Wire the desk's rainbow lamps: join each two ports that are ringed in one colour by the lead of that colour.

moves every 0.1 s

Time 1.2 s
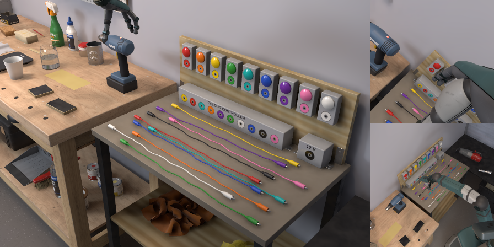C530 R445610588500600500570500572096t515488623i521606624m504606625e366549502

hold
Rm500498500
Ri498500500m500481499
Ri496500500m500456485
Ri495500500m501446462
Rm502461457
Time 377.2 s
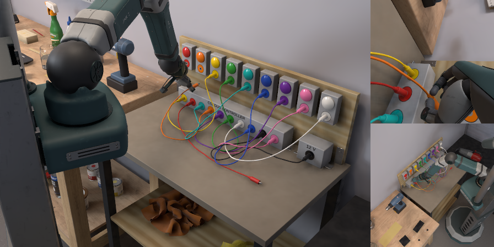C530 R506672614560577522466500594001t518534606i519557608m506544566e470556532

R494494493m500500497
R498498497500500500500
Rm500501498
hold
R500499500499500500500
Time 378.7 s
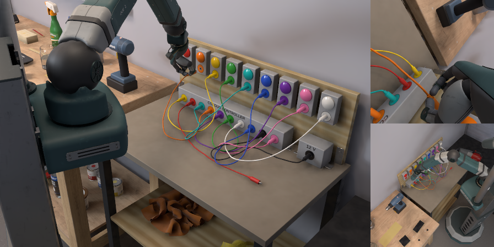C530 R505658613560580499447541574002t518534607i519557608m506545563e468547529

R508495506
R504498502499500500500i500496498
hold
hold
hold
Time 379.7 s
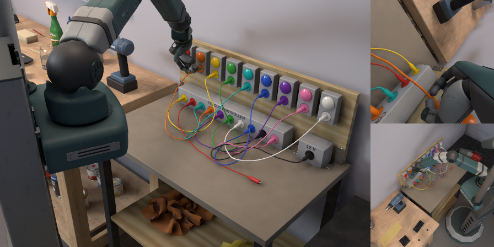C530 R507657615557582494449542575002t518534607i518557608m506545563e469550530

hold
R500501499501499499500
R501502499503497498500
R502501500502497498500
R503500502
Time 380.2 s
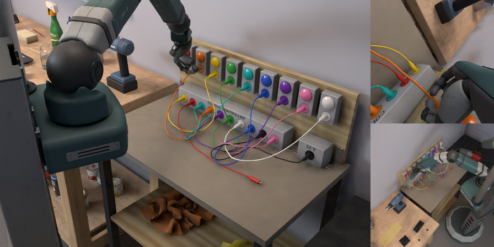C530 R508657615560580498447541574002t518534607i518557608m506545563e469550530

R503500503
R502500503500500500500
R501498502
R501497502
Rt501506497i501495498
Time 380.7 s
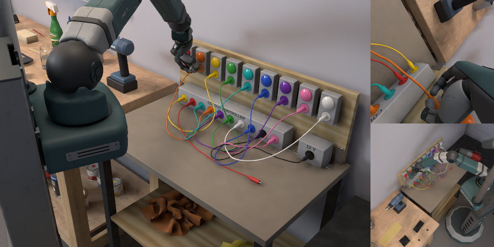C530 R509657616560580498447541574002t518534606i518557607m506545563e470551530

Rt500505497i501496498
Rt500506497i501495498
Rt500507496i501494497
R501500501t500509496i501493496
R502500502t500510495i501492496
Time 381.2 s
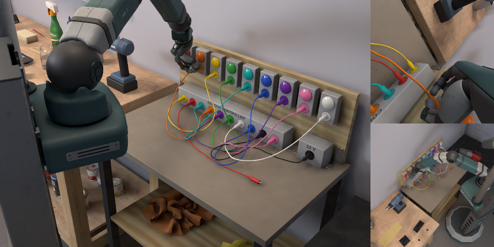C530 R509657616560580498447541574002t518534606i519557607m506545563e470551530

R504500503
R505500504
R505500504
R505499505i502491495
R506499505
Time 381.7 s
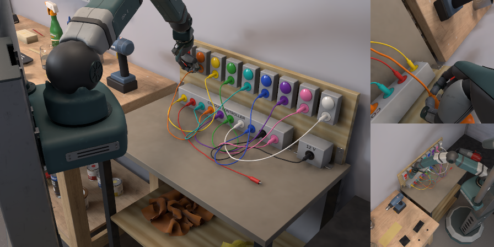C530 R510657617560580497447542574000t519535605i519557608m506545563e470552531

R506499506
R506500506
hold
hold
R503499503
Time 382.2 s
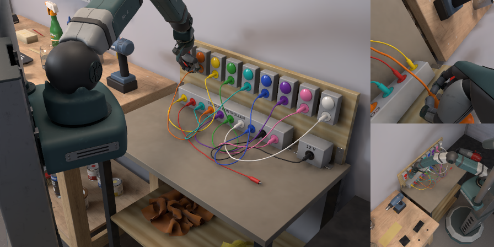C530 R510657617560580497447542574000t520536605i519557607m506545563e470553531

R501499502
R500500500
R498500499
R499500499
hold
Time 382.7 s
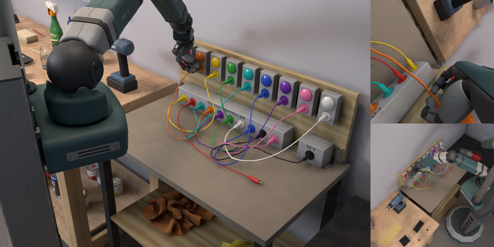C530 R510657617560580498448541574000t518536605i519557608m506545563e470552531

R500499500t500505498i500494497
Rt500503499i500497498
Ri501496498
R502500502t501505498i501494497
R504501503t501504498i501495497
R505501503
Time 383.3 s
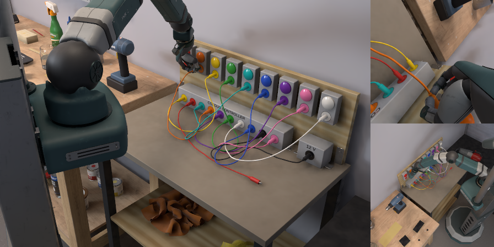C530 R510657617560580497448542574000t520535605i519557608m506545563e470552531

R505501504500500500500t499505498
R505501504t499506498i501494497
R506500505t499507498i501493497
R507500506t499508497i501492496
R507500506i501491495
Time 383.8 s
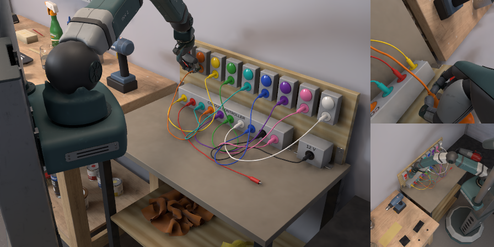C530 R510657617560580497447542574000t522536604i519557608m506545563e471554531

Rt497508497
R506500505
R503500503
R499500499
R497499497
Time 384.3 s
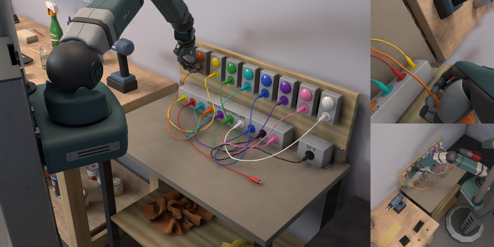C530 R511657617560580498448542574000t520536605i518557608m506545563e471553531

R497500496
R497500497t500506497i502492495
Rt500505498i501493496
Rt501506497
R498500499t502508496i502492495
Rt501506497i501493496
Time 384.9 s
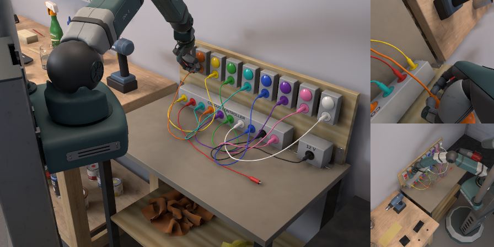C530 R510657617560580497448541574000t518536605i519557608m506545563e470552531

R499500498t500502499i500498499
Rt500499500i500501500
Rt500497500i499504500
Rt500495500i499505500
R500500500
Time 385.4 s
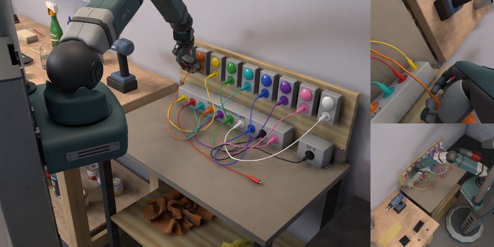C530 R510658617560580497448542574004t518533605i518560608m506545563e470552531

Rt500499501i500503500m500499505
Rt500500501m500498507
Rm500498507
Rm500500506
Rm500501504
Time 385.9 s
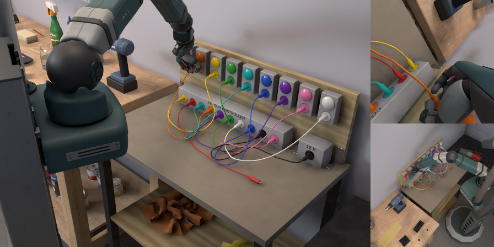C530 R510658617560580497448542574006t518531606i518563608m506543571e470552531

Rm500501503
hold
R499498499
R493489498
R485478494501500501500
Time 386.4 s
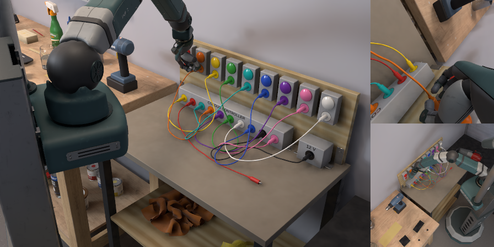C530 R508655616560580498447541574007t518531606i518563608m506544574e470551530

R479470483502502502500
R480471469502506503500
R493488456503512504500
R508509448505517505500
R517522444506519505500
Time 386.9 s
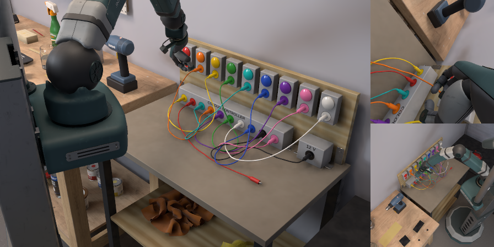C530 R504650597554584493460533586007t518531606i518563608m506544574e467533520

R518523443506520505500
R518522442506520505500
R518522442506519504500
R519523442506519503500
R520523442506519503500
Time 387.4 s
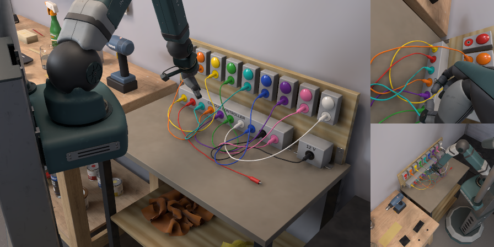C530 R513662567543589486490520597007t518531606i518563608m506544574e474529513

R519522442506520503500
R519522442506520503500
R519523442506519502500
R519523441505519501500
R519522441505520501500
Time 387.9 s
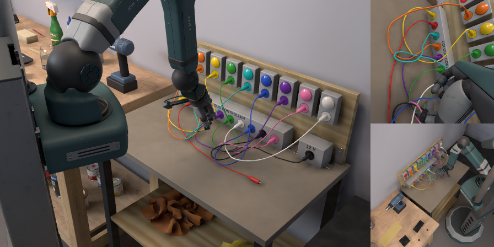C530 R521673538534592483524510597007t518531606i518563608m506544574e487533508

R519522441506520500500
R519523441505520499500
R519523441505519499500
R524522446504518498500
R529520453503516498500
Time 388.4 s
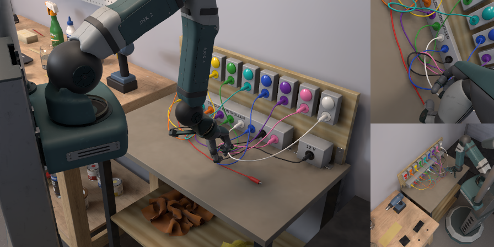C530 R531685510529594480555500584007t518531606i518563608m506544574e505544498

R537516469501512498500
R541512484499507499500
R540509493498504499500
R534506497
R520503498499501499500
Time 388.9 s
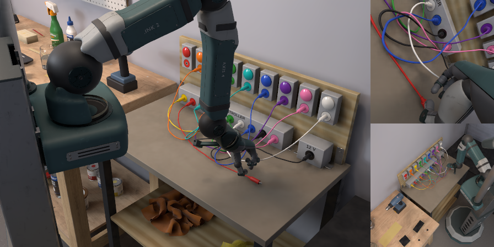C530 R550690504528593476563500577007t518531606i518563608m506544574e514551490

R508501499
hold
hold
R500506500
R500513500
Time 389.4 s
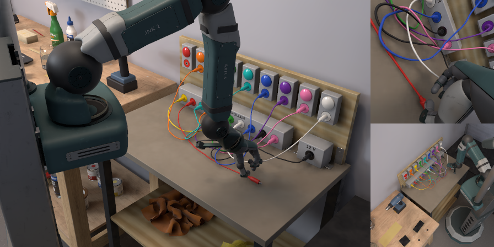C530 R550692504529593476563500577007t518531606i518563608m506544574e514553489

R500517501
R499516501
R499510500
hold
hold
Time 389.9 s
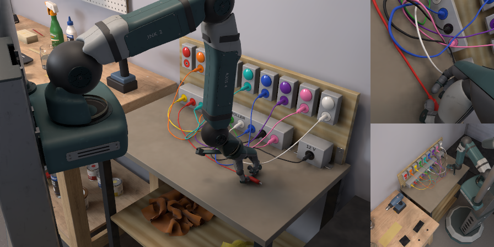C530 R550697504529593476563500577007t518531606i518563607m506544574e516558490

R499501500500500500500
hold
Ri499500501
Rt500505500i500496500
hold
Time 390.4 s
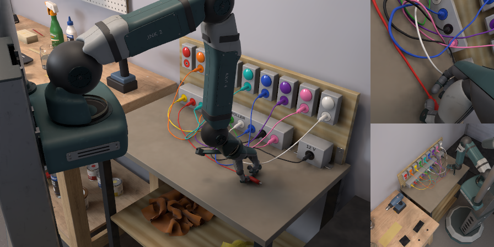C530 R550697504529593477563500577003t518534606i518561607m506544574e516558490

Ri501495500
R500501499i501496500
Ri500496501
Rt500496500i500496501
Ri500496501
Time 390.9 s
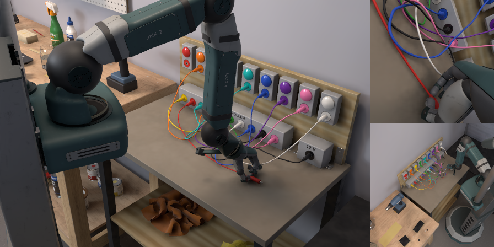C530 R550697504529593477563500577000t518534606i519555608m506544574e516558490

Rt500500499i500499500
Rt501506498i501497498m500500498
Rt501510496i501493496m500500497
R499497499t501510496i502492496m500500497
R498489498m500500497
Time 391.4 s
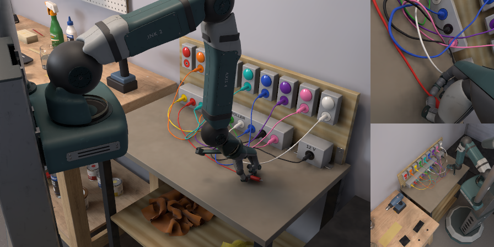C530 R550696504529593476563500577000t518538605i520554607m506544571e516558490

R497482497t501507497i501493496m500500497
R497480497t500504499i499496498m500500497
R498485497t500503499i499497498m500500497
Ri500496498m500500497
Rt501504499m500500497
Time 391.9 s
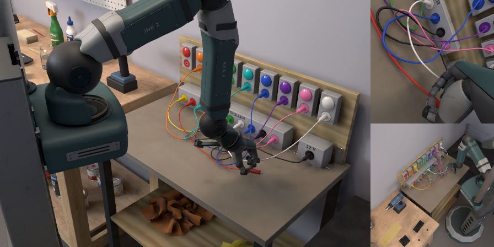C530 R549689503529593476563500577000t517537606i519554608m506544566e514551489

R500500500m500500497
hold
R492496499498498501500
R478491498495494504500t501504498m500501499
R463486501492490506500
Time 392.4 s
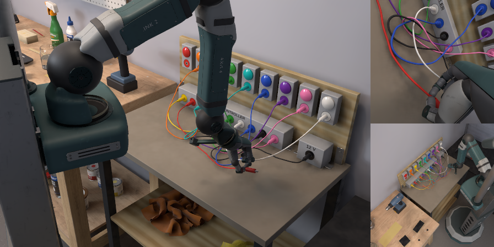C530 R543687502527592473559506580000t517538606i519554608m506544563e512548489

R452483507491486507500t501505498i501495497
R448484518492484508500
R450488531494484507500t501506497i501494496
R453492540497484506500t501507497i502493496
R454493544498484506500t501508496i502492495
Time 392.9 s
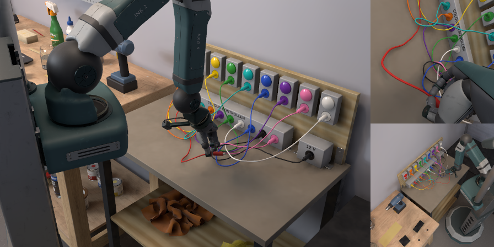C530 R519680515525592471533520592000t518538606i520554608m506545563e499537499

R455493546497484506500i501491495
R454493547497484506500t502509495i501490494
R455493548498485505500t502509495
R455493549498485504500
R456492550498485504500
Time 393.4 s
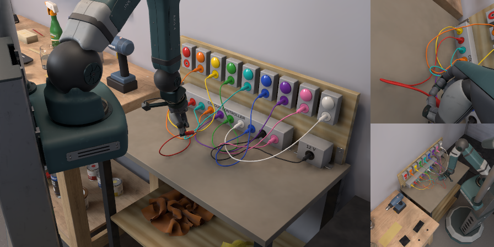C530 R497677538526593473505527596000t517538606i519554608m506545563e481532512

R458491551498485503500
R459490552498485502500
R460490553498485501500
R461489553498485501500
R463489553499486500500
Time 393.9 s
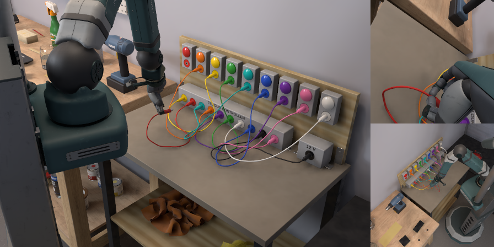C530 R478671563530592476479531593000t517538606i519554608m506545563e464531519

R465488554499486499500
R466488554499486499500t501508496i502491495
R472488555499486498500t501507496i501492495
R483487557498486497500t501508496i501491495
R499486557498487496500t502510495i502490494
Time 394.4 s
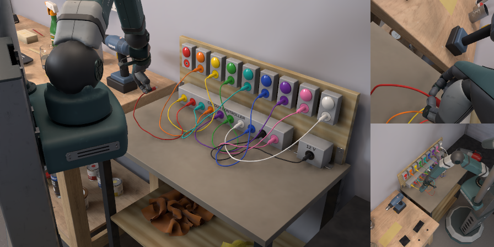C530 R466665592539590482458535584000t517538606i520553608m506545563e453535526

R516486554498489496500i502490494
R530487549497491496500
R539487545497492496500
R542489542498494496500
R541491539499495497500
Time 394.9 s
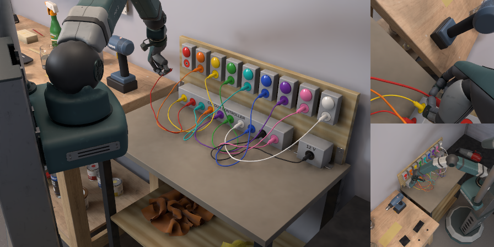C530 R483659616547586483449542575000t517538606i519553608m506545563e459549533

R536495533499496497500
R530500525
R520502516
R510501507
Rt502508496i502491495
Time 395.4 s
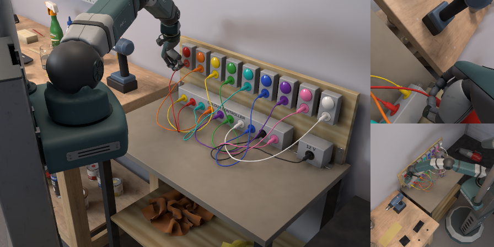C530 R494659625550585484448544573000t517538606i519553608m506545563e464565537

Rt501505498i501494497
Rt501504498i500495497
hold
Rt501505498
hold
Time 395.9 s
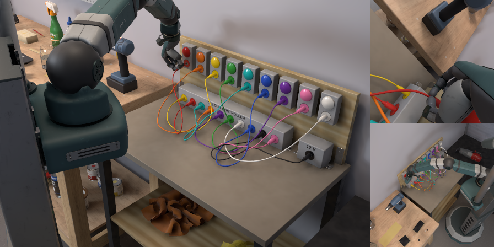C530 R494659625550585484448544573000t517538606i519553609m506545563e464564537

hold
hold
hold
hold
R501501501501498499500
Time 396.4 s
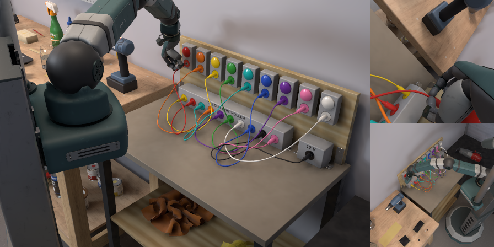C530 R494659625550585484448544573000t517538606i519553609m506545563e464564537

R501502502501497498500
R501501502
hold
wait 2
R500500500500500500500
R501501500
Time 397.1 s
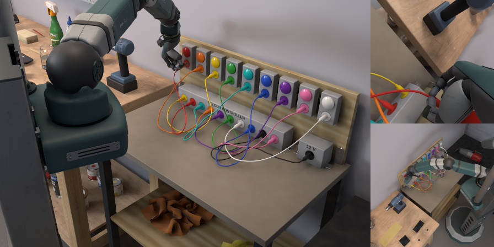C530 R494659626551585486447544572000t517538606i519553609m506545563e464565537

R502501501
R503500502
R503500502
R502500502
R501497502
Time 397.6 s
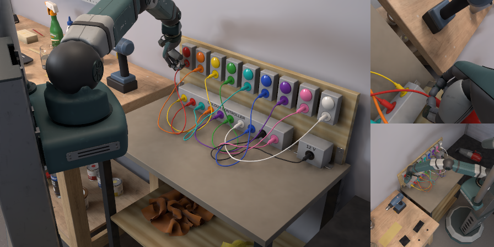C530 R495659627551585486447544572000t517538606i519553609m506545563e464567537

R499495503
R499494503t501506497i501494496
R499494503t501507497i501493496
Rt502508496i502492495
Rt501509495i502491494
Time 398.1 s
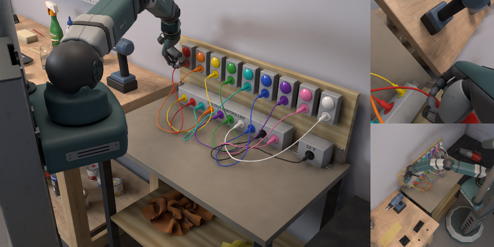C530 R494657628551585486447544572000t518538606i520553609m506545563e464567537

Rt501510495i502490494
Rt501511494i501490493
hold
hold
R502499502
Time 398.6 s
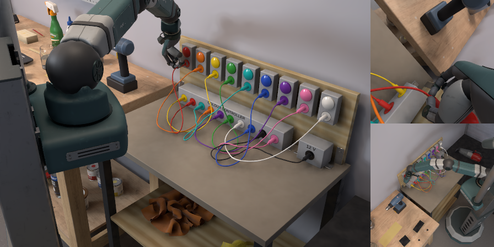C530 R495657628551585486447544572000t518538606i520553609m506545563e464567537

R503498504
R505498505
R506499505
R506500505
R506499505
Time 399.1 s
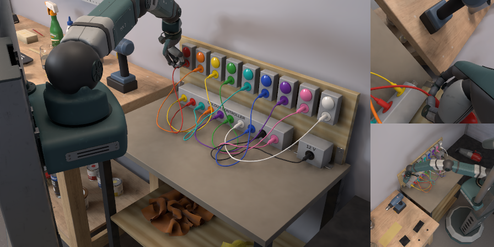C530 R495657629551585486447545572000t519538606i520553608m506545563e464570538

R506498506
R507498506
R506499506
R507498506
hold
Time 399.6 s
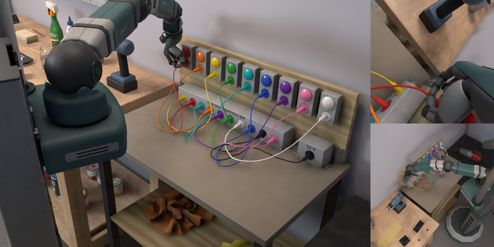C530 R496657630552584485446545572000t519538606i520553608m506545563e465573538

R506498506501500500500
R503498503
R500498500
R499498499
R498499498
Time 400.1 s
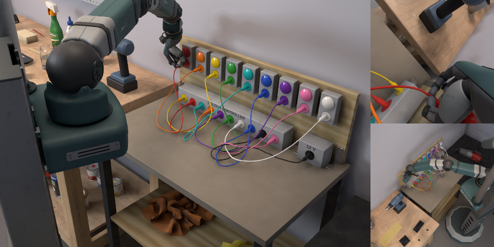C530 R496657629552585486447544572000t518538606i520553608m506545563e465570538

hold
R499499499
Rt502509496i501491495
R498499500t502508496i501492495
hold
R500500499t501505497i500495496m500500502
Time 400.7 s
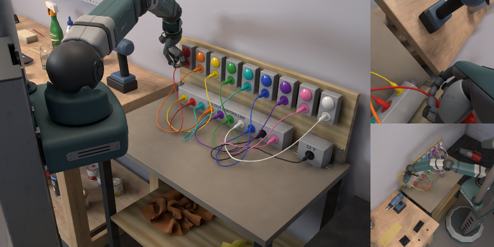C530 R496657629551585486447544572000t517538606i520553608m506545563e465569538

Rt501498500i499503498m500498507
Rt500494500i498509499m500499507
Rt500493502i498509500m500500506
Rt500494501m500500506
Rt500498500i499502500m500500504
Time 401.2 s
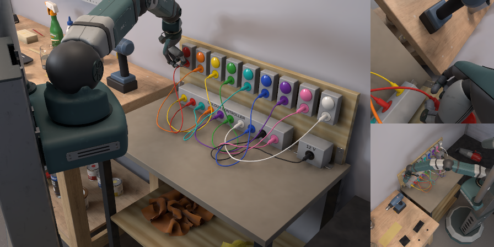C530 R496657629551585486447544572007t517531607i518563608m506543572e464569538

hold
hold
hold
R493488499t499489500i498512500
R485476497500500501500t497486501i498514500
R476464490
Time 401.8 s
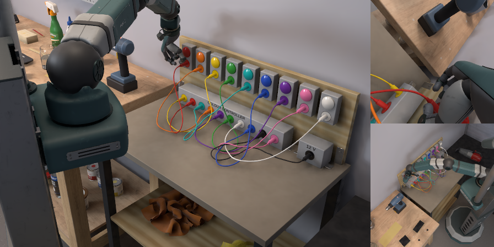C530 R493653629551585486446544572021t516522607i516573608m506543574e463564537

R469460480500500501500t499494500
R463463470500500502500
R459471463500500502500t501499499
R458477460500500502500
R459479460500500502500
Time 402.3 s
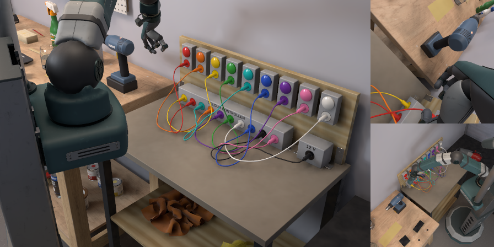C530 R475636614549586488445542572029t516516607i516577608m506543574e454535525

R465483466
R474487474499500502500
R485493486499500501500
R494498495
hold
